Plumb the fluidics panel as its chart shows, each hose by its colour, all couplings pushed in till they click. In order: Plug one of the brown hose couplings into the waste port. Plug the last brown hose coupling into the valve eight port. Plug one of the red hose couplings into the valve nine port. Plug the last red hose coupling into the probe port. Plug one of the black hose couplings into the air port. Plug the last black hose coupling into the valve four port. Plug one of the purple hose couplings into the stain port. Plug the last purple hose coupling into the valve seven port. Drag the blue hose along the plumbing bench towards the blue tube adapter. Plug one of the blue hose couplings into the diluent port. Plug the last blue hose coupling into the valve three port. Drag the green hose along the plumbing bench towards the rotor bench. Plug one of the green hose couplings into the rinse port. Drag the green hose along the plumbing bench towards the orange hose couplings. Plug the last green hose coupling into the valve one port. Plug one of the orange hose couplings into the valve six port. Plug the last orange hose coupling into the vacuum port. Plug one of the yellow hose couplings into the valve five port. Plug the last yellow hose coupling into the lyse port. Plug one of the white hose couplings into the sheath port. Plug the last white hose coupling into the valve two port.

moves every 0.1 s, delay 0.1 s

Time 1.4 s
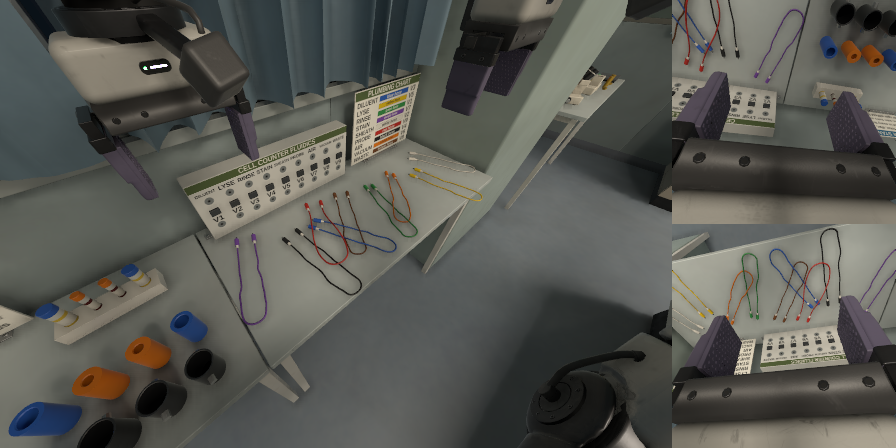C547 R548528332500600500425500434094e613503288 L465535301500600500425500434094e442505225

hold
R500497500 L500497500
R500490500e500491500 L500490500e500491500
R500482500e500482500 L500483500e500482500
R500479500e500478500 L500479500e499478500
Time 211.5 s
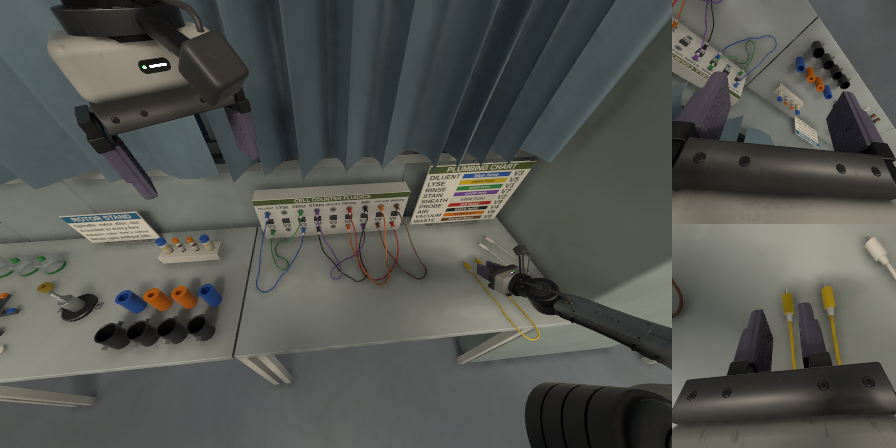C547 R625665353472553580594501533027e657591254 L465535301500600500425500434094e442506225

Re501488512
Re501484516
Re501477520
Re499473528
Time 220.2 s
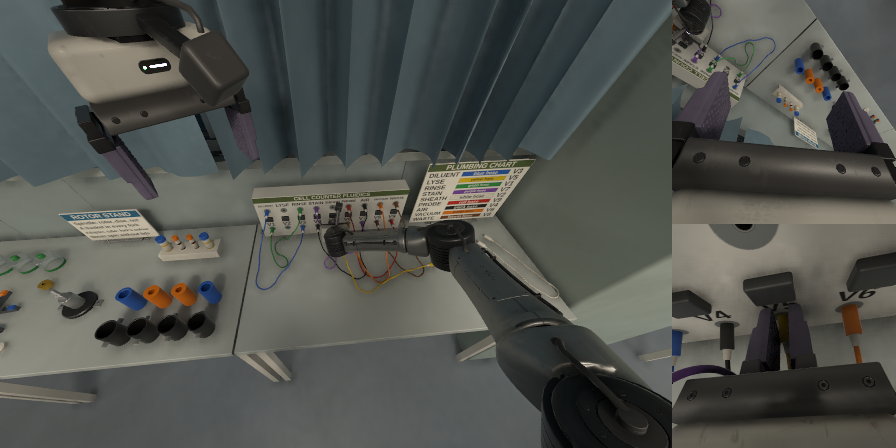C548 R497666399491550586599499510012e570608334 L465535301500600500425500434094e442505226

R499497502501500501500
R499498500500500501500
hold
hold
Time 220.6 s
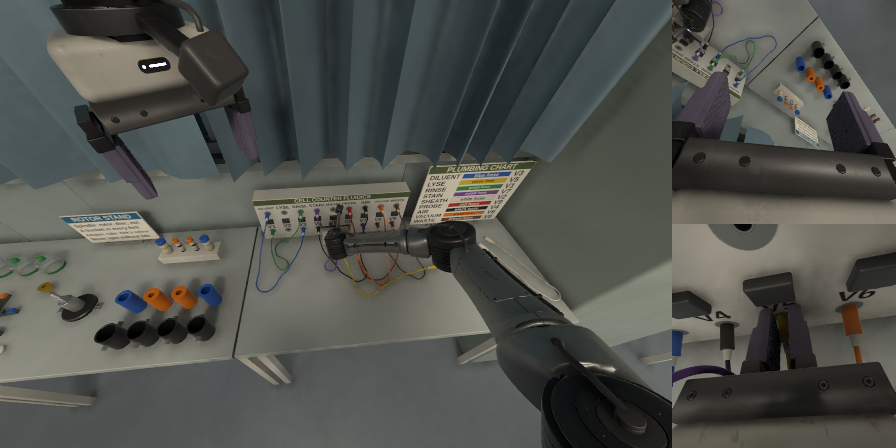C547 R497666398491550586599500510012e571609333 L465535301500600500425500434094e442506225

hold
R499498500500500500515
hold
hold
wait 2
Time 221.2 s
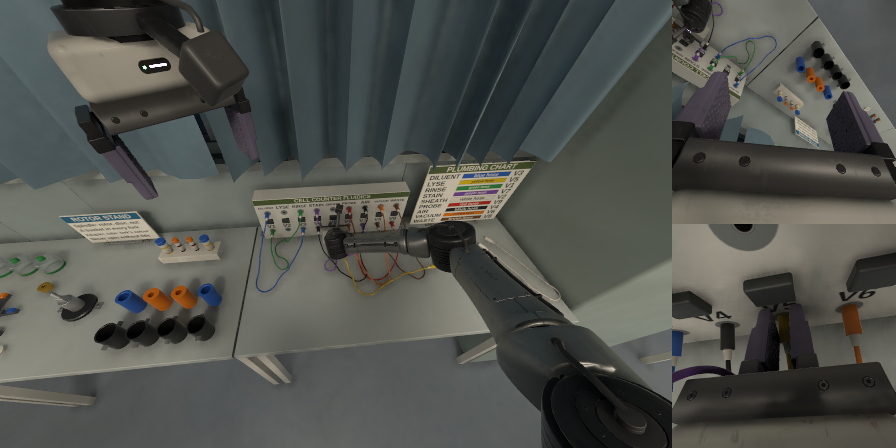C547 R497666398491550586599500511023e571609333 L465535301500600500425500434094e442506225

hold
R501500498
R502494489
R503487478500501500500
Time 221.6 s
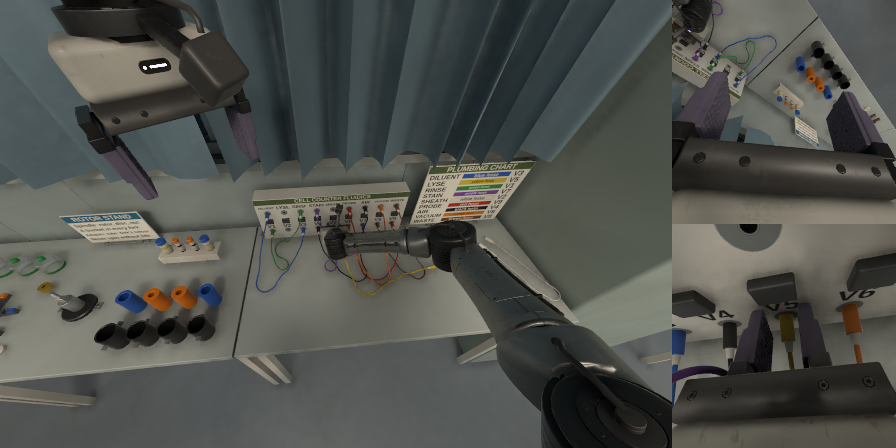C547 R497665396491550586599500510027e572608333 L465535301500600500425500434094e442506225

R504481469
R505479463499503500500
R508479457499507500500
R512479453498511500500
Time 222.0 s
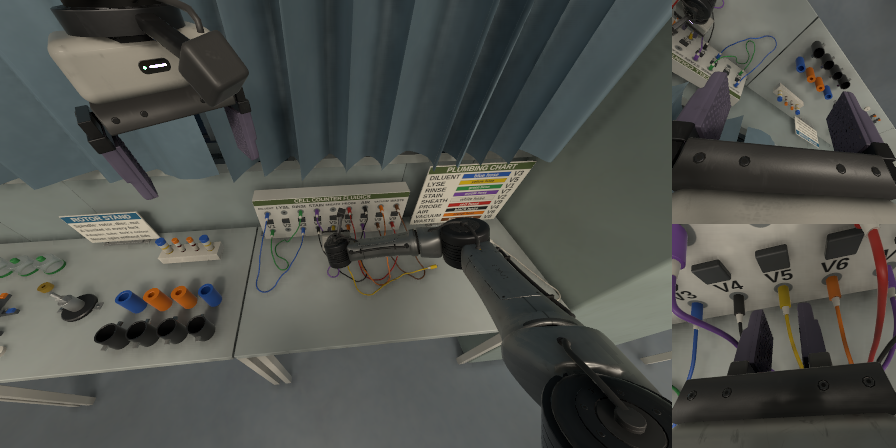C547 R500656381495550586600500505027e579606333 L465535301500600500425500434094e442506225

R516480452498514500500
R520481455498516500500e503498500
R527487465498518500500
R535493477498519500500
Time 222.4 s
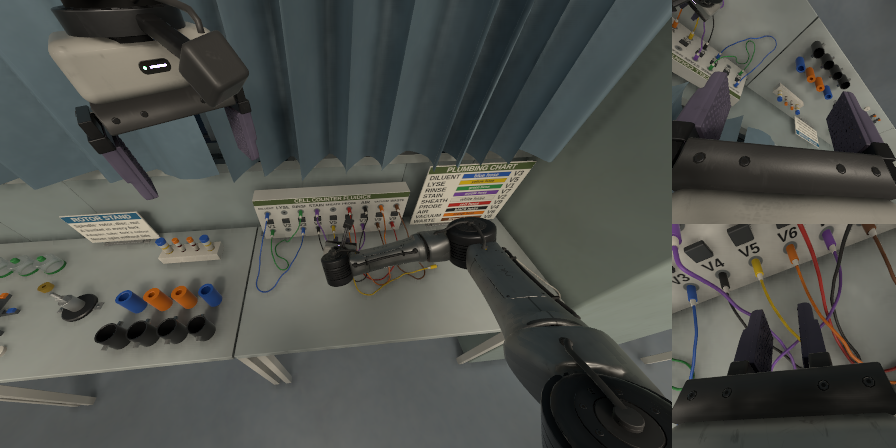C547 R508648363514553584599501484027e581606333 L465535301500600500425500434094e442506225

R541498487498519501500
R544502493498519501500
R545503496498519500500
R544503497498519500500
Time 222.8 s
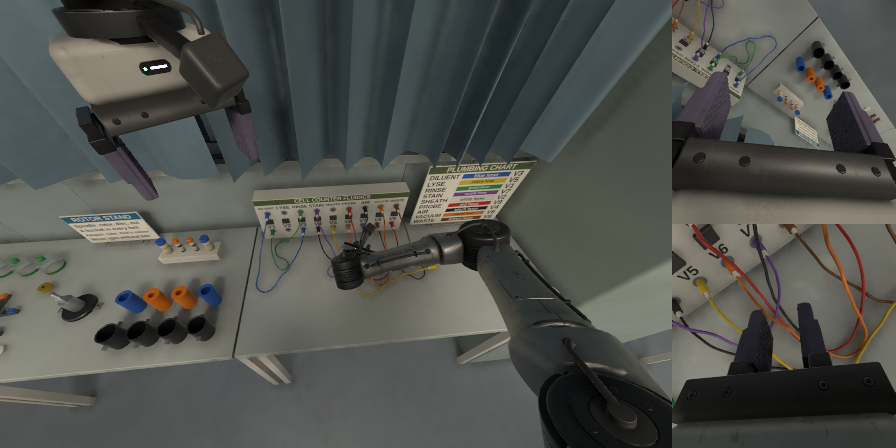C547 R526648359535555576590501457027e590606331 L465535301500600500425500434094e442506225

R544503497498519501500e520488498
R544503497499519501500e518477502
R544503497499519501500e517474502
R543504497498519501500e518479499
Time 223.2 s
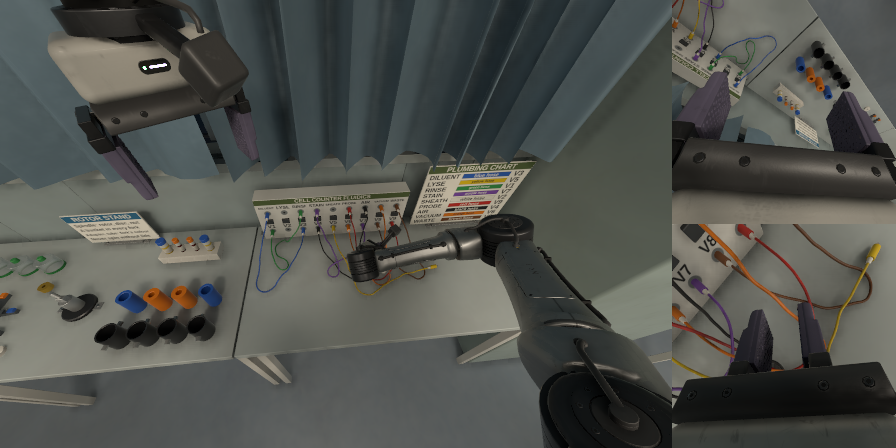C547 R545649358554557562575501434027e598598330 L465535301500600500425500434094e442506225

R542507497498519500500e520489495
R542510499499518500500e519494493
R541516501499518500500
R540520503499519500500
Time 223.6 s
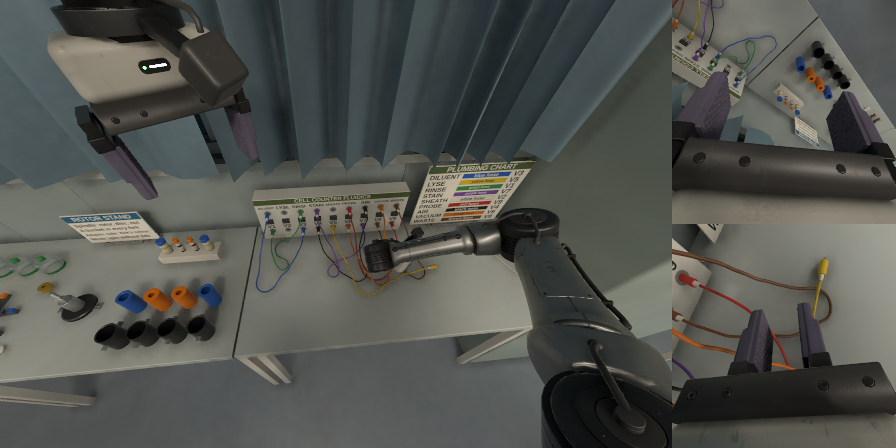C547 R563654357568559544555500416027e606594328 L465535301500600500425500434094e442506225

R540523504500519500500
R538523505500518500500
R531519504500514500500
R522513502500510500500
